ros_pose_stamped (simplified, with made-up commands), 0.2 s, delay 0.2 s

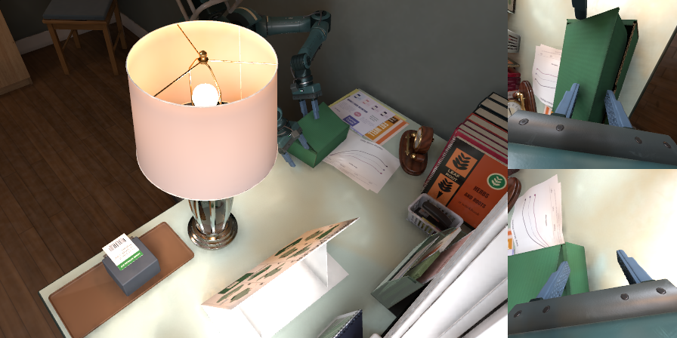R 581 -72 78, 50 26 -82, 7 -96 -26, 80. L 505 101 112, 53 -20 -83, -84 -1 -54, 44. Base. Camera 1081 -970 1136, -41 52 -75, 75 66 5
right_pose: {position: {x: 0.5811, y: -0.0721, z: 0.0784}, orientation: {x: -0.955, y: 0.002, z: -0.264, w: 0.135}}
right_gripper: {position: 0.0803}
left_pose: {position: {x: 0.5052, y: 0.1010, z: 0.1122}, orientation: {x: -0.659, y: 0.692, z: -0.266, w: 0.130}}
left_gripper: {position: 0.0443}
base: {forward: 0.0000, left: 0.0000, turn_left: 0.000}

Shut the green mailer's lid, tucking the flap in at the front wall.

right_pose: {position: {x: 0.5810, y: -0.0721, z: 0.0770}, orientation: {x: -0.956, y: 0.001, z: -0.262, w: 0.133}}
right_gripper: {position: 0.0802}
left_pose: {position: {x: 0.4950, y: 0.1037, z: 0.1046}, orientation: {x: -0.678, y: 0.704, z: -0.204, w: 0.061}}
left_gripper: {position: 0.0703}
base: {forward: 0.0000, left: 0.0002, turn_left: 0.000}
